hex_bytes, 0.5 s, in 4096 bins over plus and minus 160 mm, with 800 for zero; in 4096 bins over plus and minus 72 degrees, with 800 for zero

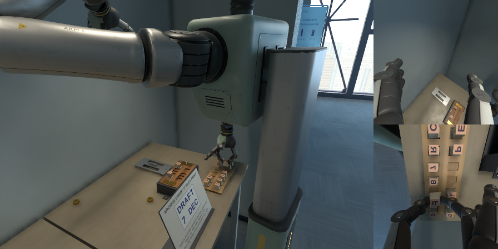R 182 560 902, 0 100 -1, -92 0 38, 15, tips 0 -18 144, 23 96 135, 0 14 145, -23 90 139. L -271 -35 819, -14 43 89, 99 1 15, 126, tips 0 76 145, 23 -74 147, 0 -74 147, -23 -74 147. Base. Camera 1423, -1 37 93, 100 3 0

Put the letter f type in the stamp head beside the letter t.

A13B0364980A7FC2C8FFF80080D8008007A98398008008008007E48227FA7EF7FD800800800000800800800800800800800800800800800800800800800
